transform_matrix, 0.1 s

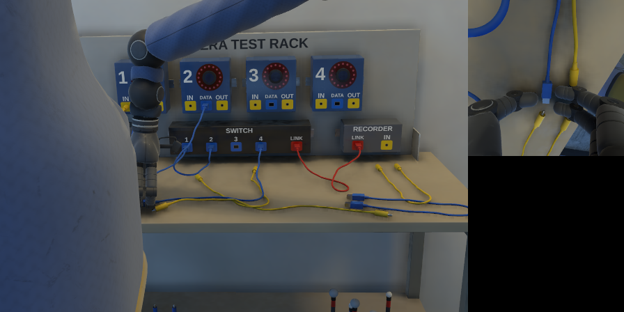R 701 -132 804, -8 11 -99, -99 -15 6, 26, tips 0 -25 158, 15 24 160, -15 24 160. Camera -501 -284 1294, 95 -5 -30, -6 -100 -3
matrix: 0.138 -0.987 -0.079 0.701 -0.984 -0.146 0.105 -0.132 -0.115 0.063 -0.991 0.804; gripper: 0.026; thumb: 0.000 -0.025 0.158; index: 0.015 0.024 0.160; middle: -0.015 0.024 0.160

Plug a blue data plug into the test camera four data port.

matrix: 0.138 -0.987 -0.079 0.703 -0.984 -0.146 0.105 -0.140 -0.116 0.064 -0.991 0.803; thumb: 0.000 -0.025 0.159
